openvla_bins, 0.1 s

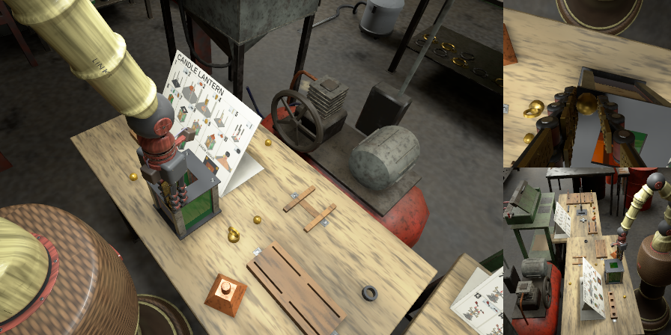R -193 78 763, -6 62 79, -84 -45 29, 23. Camera 863, 6 -61 -79

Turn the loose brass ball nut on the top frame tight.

128 128 128 128 126 126 65
